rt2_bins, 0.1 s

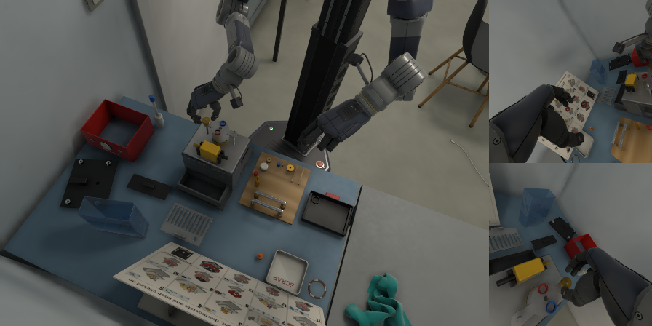R 508 -73 243, 0 0 -100, 76 -64 0, 29, tips 15 25 124, 23 69 125, 6 69 125, -10 40 66, -21 39 60. L 457 271 413, 25 -9 -97, -91 33 -26, 64, tips 15 -7 125, 24 -86 126, 7 -86 126, -10 -41 66, -21 -39 59. Base. Camera 898 404 1068, -38 -30 -88, -67 74 4

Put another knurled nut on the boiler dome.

0 128 128 129 128 128 128 177 128 128 128 128 128 128 128 128 128 128 128 128 128 128 128 128 128 128 128 128 128 84 128 128 128 128 128 128 128 128 128 128 128 128 128 128 128 128 128 128
